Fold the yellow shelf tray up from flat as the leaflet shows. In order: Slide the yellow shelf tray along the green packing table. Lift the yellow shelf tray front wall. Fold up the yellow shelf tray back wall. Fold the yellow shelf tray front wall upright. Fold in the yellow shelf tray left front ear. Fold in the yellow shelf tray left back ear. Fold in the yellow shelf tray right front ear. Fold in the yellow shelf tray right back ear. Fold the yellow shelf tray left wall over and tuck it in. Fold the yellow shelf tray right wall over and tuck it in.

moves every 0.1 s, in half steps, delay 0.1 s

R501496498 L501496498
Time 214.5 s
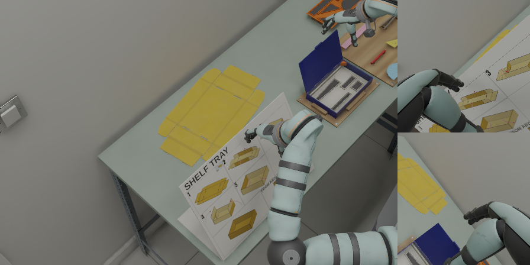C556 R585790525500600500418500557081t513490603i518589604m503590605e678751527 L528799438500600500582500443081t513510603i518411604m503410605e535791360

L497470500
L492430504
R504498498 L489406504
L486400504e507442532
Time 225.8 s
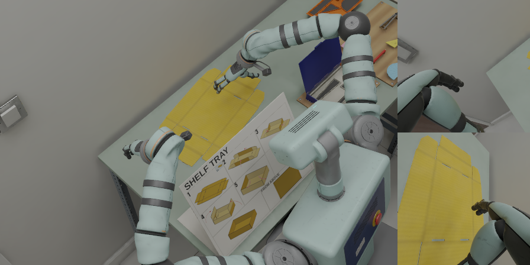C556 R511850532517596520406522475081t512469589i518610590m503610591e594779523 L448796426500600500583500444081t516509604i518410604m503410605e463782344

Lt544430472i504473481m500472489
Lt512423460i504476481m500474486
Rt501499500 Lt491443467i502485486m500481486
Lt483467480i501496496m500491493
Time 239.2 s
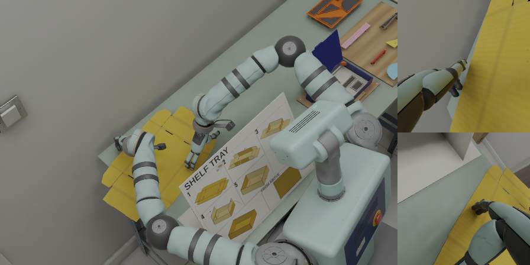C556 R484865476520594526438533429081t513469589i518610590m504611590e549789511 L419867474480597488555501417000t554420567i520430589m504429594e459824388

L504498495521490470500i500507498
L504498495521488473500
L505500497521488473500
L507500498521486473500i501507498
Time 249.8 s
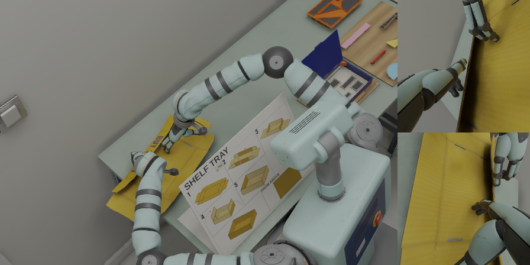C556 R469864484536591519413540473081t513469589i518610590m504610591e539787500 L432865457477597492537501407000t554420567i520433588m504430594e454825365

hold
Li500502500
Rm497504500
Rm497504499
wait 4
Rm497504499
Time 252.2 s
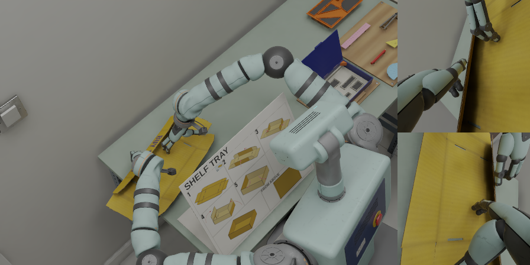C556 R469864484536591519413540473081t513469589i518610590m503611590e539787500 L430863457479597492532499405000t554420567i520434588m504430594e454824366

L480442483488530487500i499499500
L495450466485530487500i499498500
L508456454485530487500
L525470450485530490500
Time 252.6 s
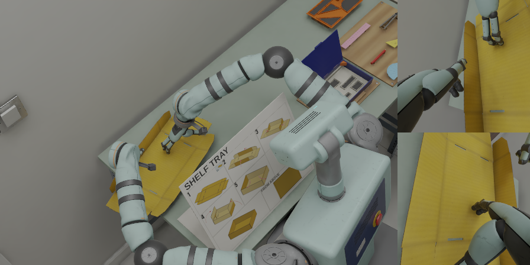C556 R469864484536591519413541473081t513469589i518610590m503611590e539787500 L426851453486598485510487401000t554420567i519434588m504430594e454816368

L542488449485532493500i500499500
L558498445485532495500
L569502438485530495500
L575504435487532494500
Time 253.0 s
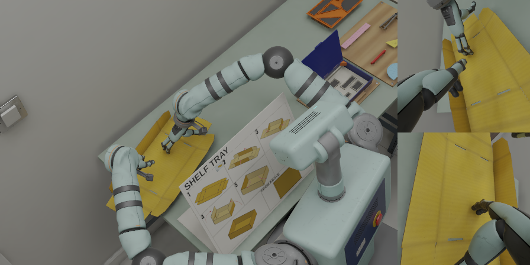C556 R469864484536591519413541473081t513469589i518610590m503611590e539787500 L433847443487597480487478403000t554420567i519433588m504430594e453813360

L577504435487532494500
Rm497503500 L576504436485532495500
L571504440485530495500
L544502464491518495500
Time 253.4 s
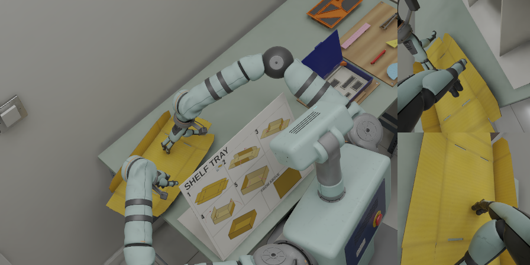C556 R469864484536591519413541473081t513469589i518610590m503611590e539787500 L449847428484595474464470412000t554420567i519433588m504430594e454812349

L515500489495504496500
hold
hold
L502500501
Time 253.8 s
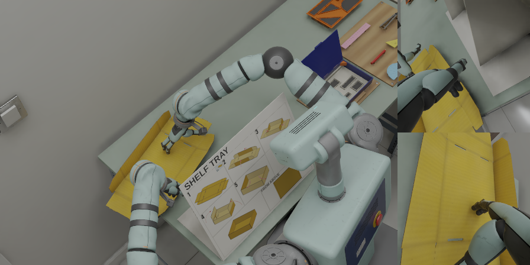C556 R469864484536591519413541473081t513469589i518610590m503611590e539787500 L457847422483594471454467418000t554420567i519433588m504430594e455811346

hold
Lt502502501i500498501m500499499
Lt513520511i500489506m500494501
Lt512551525i499473507m500481503
Lt490579530i499466502m499471501
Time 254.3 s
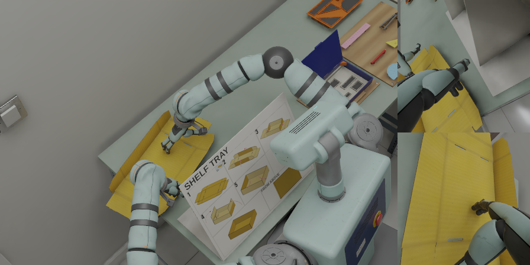C556 R469864484536591519413541473081t513469589i518610590m503611590e539787500 L457847422483594471454466418000t561428572i519426592m504427594e455811346

Lt454590517i499471497m499468497
Lt450568502i499484495m499481495
Lt461537493i499491496m500487495
Lt482518490
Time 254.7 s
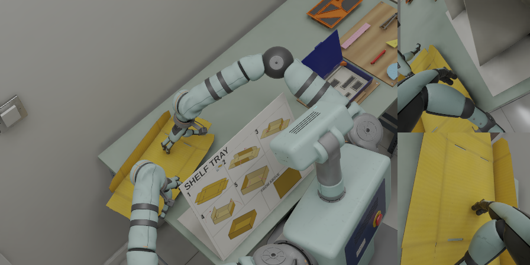C556 R469864484536591519413541473081t513469589i518610590m503611590e539787500 L457848422483594471454466418081t525520597i518393591m503395593e455811346

Lt492508494
L507514498
L524546494499498502500t499502498
Rm498504501 L526568494497496500500t497500499
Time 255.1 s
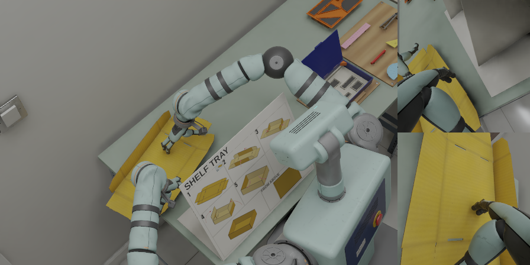C556 R469864484536591519413541473081t513469589i518610590m503611590e539787500 L458850421483594471454466418081t513531590i517390590m503390591e455811345

L513570498t500500499
L497554503
Rm498504500 L488526508
Rm498504499 L482498511
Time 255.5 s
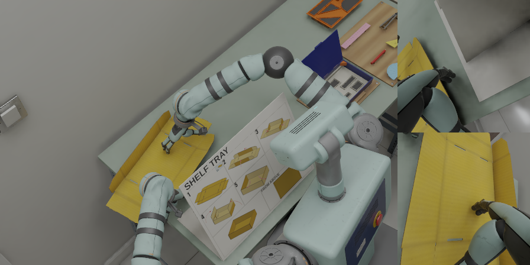C556 R469863484536591519412540473081t513469589i518610590m503611592e539787500 L460864421484594469455465418081t513531589i517390590m503390591e455819344

L480478514
L474468517
L463470524
L458474527m498499500
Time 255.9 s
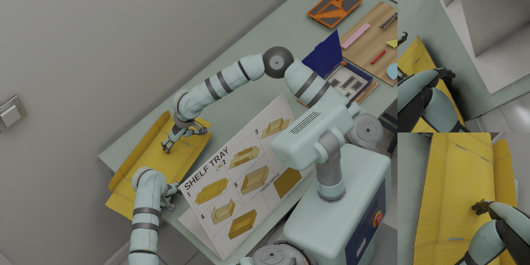C556 R469863484536591519412540473081t513469589i518610590m503612591e539787500 L456860423484594469455465418081t513531589i517390590m505390591e454818347

Rm500501500 L461482524
L467492519
Rm501499501 L472498518m497498499
Rm502499502 L474504517m496499499
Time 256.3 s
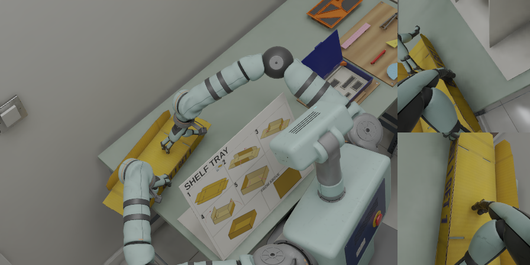C556 R469864484536591519412540474081t513469589i518610590m501614589e539787500 L446856429484594470455466418081t513531589i517390590m505390591e454817353

L480510514m496499499
Rm503498503 L482512511
Rm503497503 L484512510
L489510506m496499500
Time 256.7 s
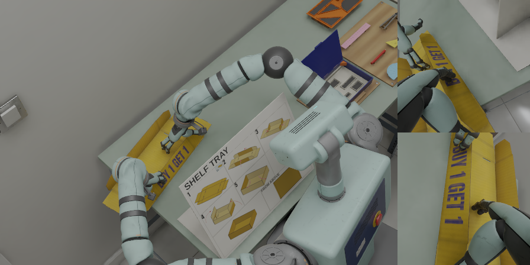C556 R469864484536591519412540474081t513469589i518610590m502614589e539787500 L442859432484594470454466418081t513531589i517390590m504389590e453818357

Rm503496504
Rm503496504 L499500502
Rm504495505 Lm496500500
hold
Rm504494505
hold
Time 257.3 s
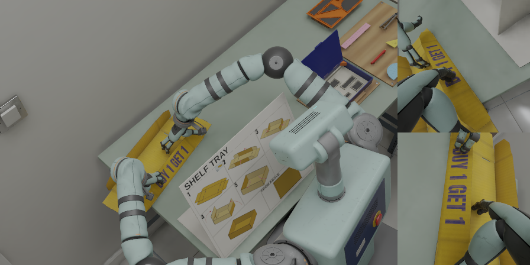C556 R469864484536591519412540474081t513469589i518610590m502613590e539786500 L441860432484594470454466418081t513531589i517390590m504389590e453819358

Rm504493505
L503496487
Rm505492505 L508484460m495501501
L509482431
L506494410m498502501
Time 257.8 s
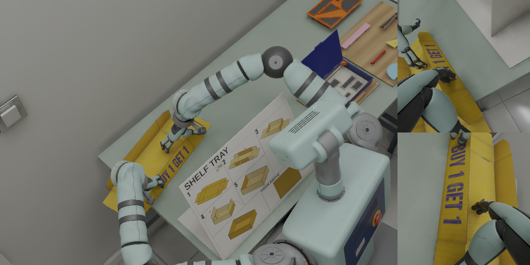C556 R468864485536591519412540474081t513469589i518610590m503612590e539786500 L442858426483594470455466418081t513531589i517390590m501388590e454818354

Rm504492506 L495504414m499501501
L476504442m502500500
Rm504492506 L462502486m503500500
L451496529m503500500
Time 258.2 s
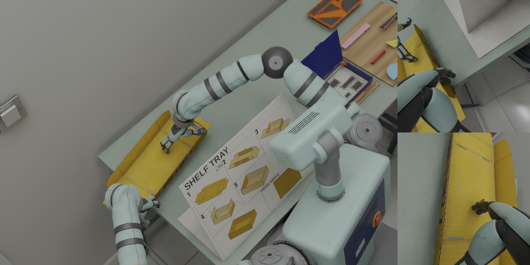C556 R468864484536591519412540475081t513469589i518610590m503612590e539786500 L438859411484594470455466417081t513531589i517390590m501389591e456816339

Rm504491506 L457494556m502500500
L480496570m501500500
L499502568
Rm504491505 L514506557
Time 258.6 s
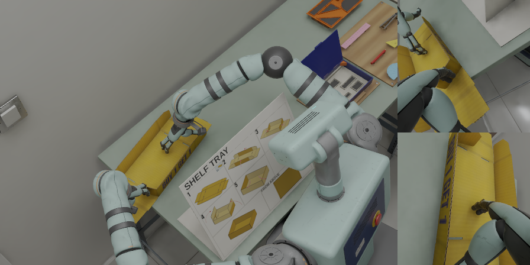C556 R468864484536591519412540474081t513469589i518610590m504611591e539786500 L431859423484594469455465418081t513531589i517390590m504390591e454818351

L522508542m500499499
L528508532
L532508525502500501500
L534508519
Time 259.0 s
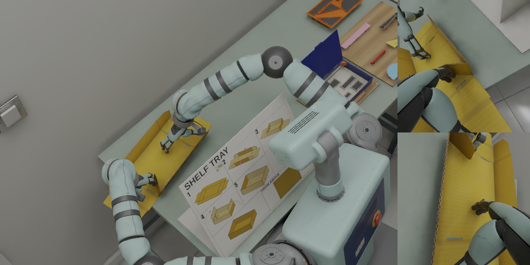C556 R468864484536591519412540474081t513469589i518610590m504611591e539786500 L435861432484594469455465418081t513531589i517390590m504389590e453819359

L534506513i501500500
Rm503492505 L529502506
L516484500500494500500
L494452495499480502500
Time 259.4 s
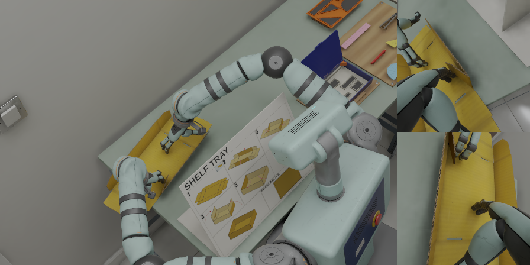C556 R468864484536591519412540474081t513469589i518610590m504610591e539786500 L441862434484594469456465417081t513531589i518390590m504389590e453820360

L476432495499472504500
L459436504499472504500
L452454509500472503500
Rm502493505 L451476505499470504500
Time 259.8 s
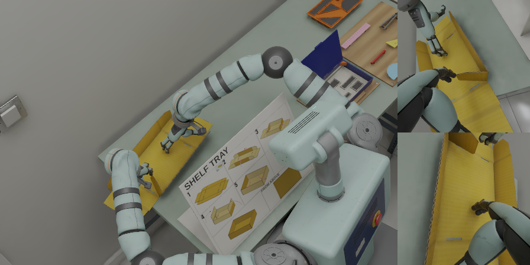C556 R468864484536591519412540474081t513469589i518610590m504610591e539786500 L435850434488593466474464410081t513531589i518390590m504389590e453813360

L445490500499468504500
Rm502494505 L438494499499468504500
L438494499499468504500
L443496501498468506500
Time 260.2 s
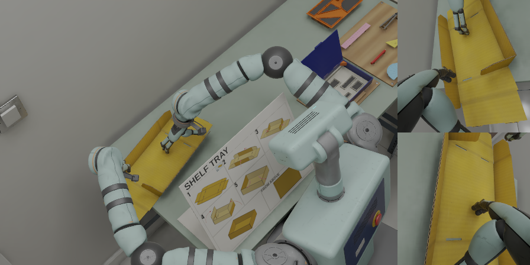C556 R468864484536591519412540474081t513469589i518610590m504609591e539786500 L422847434495593463498463407081t513531589i518390590m504389590e454810364

Rm501495504 L446504501498474506500
L442520500499484504500
L450526499
L476514500
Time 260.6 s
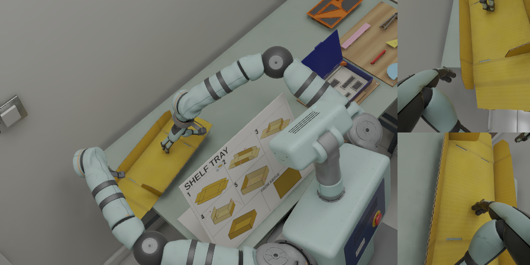C556 R468864484536591519412540474081t513469589i518610590m504610591e539786500 L409850434500592461514462409081t513531589i518390590m504389590e454811372

L496502502500500503500
Rm501496504
hold
hold
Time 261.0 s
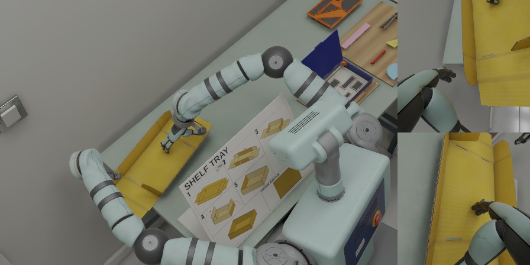C556 R469864484536591519412540474081t513469589i518610590m504610591e539786500 L407851434499592462515462409081t513531589i518390590m504389590e455812374

Rm501496503
L504500501
hold
Rm501497503
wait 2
L496518507500504500500
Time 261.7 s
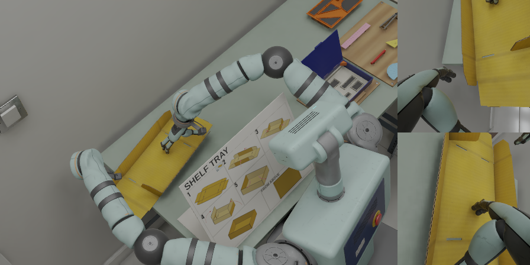C556 R469864484536591519412540474081t513469589i518610590m504610591e539786500 L407852434498592462515462409081t513531589i518390590m504389590e455812374

L492538512500508500500
Rm501497503 L505532504
L519518490
Rm500498503 L531504476
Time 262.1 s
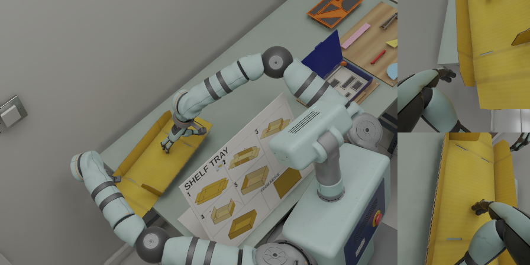C556 R468864484536591519412540474081t513469589i518610590m504610591e539786500 L406858435497592462511462408081t513531589i518390590m504389590e455815375

L543498469
L555494473
L563494483500502497500
Rm501498503 L562496501500508497500
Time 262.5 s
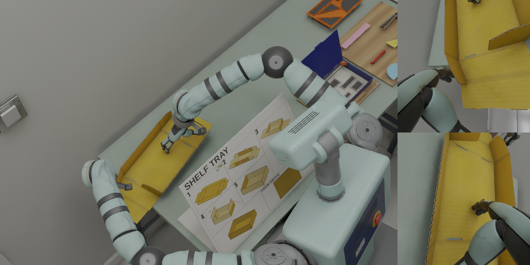C556 R469864484536591519412540474081t513469589i518610590m503610591e539786500 L415858430496592462512462408081t513531589i518390590m504389590e453816362

L558500518498514499500
Rm501499503 L545504534500518500500
L530508545501518498500e500506537
L516512546500518497500
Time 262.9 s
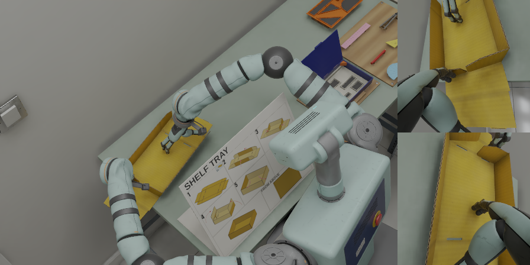C556 R469864484536591519412540474081t513469589i518610590m503610591e539786500 L427859433493592462503462407081t513531589i518390590m504389590e453816360

L503512542500518500500
Rm501499502 L493508539500518500500m500501501
L488504535500518500500
L486504528500518500500
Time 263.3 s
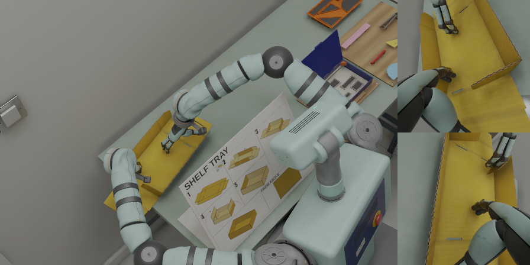C556 R469864484536591519412540474081t513469589i518610590m504610591e539786500 L428861442489592463490462408081t513531589i518390590m504389591e454818370

L487500518502516501500
L500488494502510501500
Rm500499502 L514478472500506500500m500499499
L522490474498508496500
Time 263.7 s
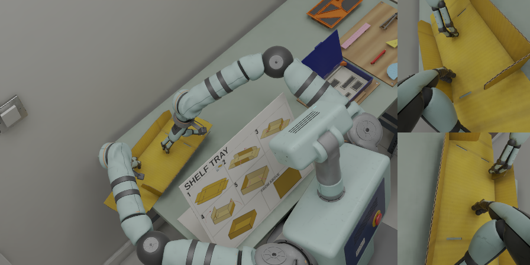C556 R469864484536591519412540474081t513469589i518610590m504610591e539786500 L426861445485593465479463410081t513531589i518390590m504390591e455818374

L526506491498514493500
L526512501497516492500
L524514502497516492500
Rm500499502 L517516502497510495500
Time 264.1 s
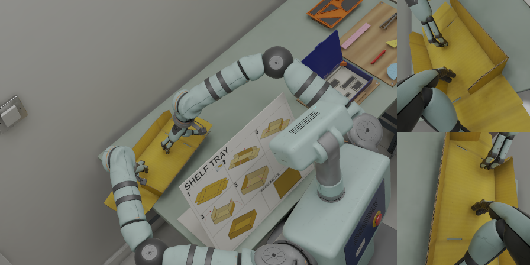C556 R469864484536591519412540474081t513469589i518610590m503610591e539786500 L431861442485593466469462413081t513531589i518390590m504389591e454819371

L508518497
Rm500499502 L501516496
L500516494500500500500
Rm501499502 Lm500501502
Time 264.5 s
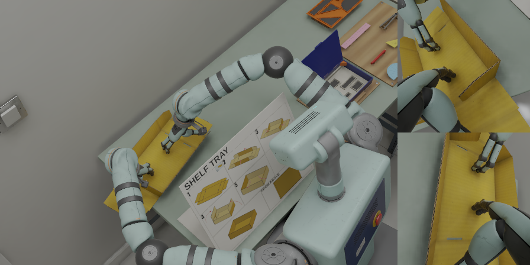C556 R469864484536591519412540474081t513469589i518610590m503611591e539786500 L433864442486593466464463414081t513531589i518390590m503389589e454821370

L498512499
Rm501499502 Lm501502503
Lm501502504
hold
